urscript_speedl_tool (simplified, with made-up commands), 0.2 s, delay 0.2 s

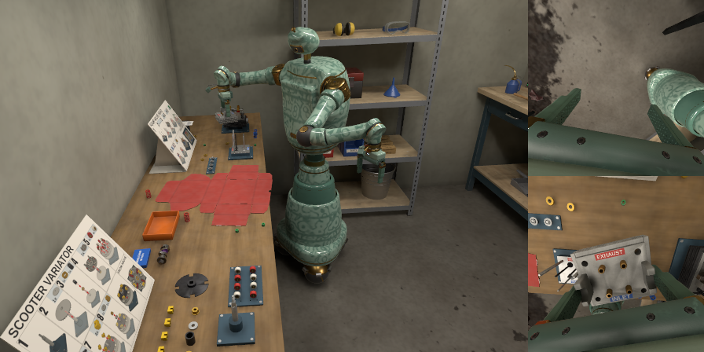R -242 629 2027, 0 100 -1, -33 1 94, 104. L 426 748 1425, 0 100 0, -52 0 86, 110. Base. Camera 832, -2 46 89, 100 4 0

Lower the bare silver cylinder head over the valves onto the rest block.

right: speedl(in_tool([0.000, -0.002, 0.000, 0.00, 0.00, 0.00]), a=5)
right: rq_move(38)
left: speedl(in_tool([0.000, -0.002, 0.001, 0.00, 0.00, 0.00]), a=5)
left: rq_move(0)
set_base([0.077, 0.284, -0.31])
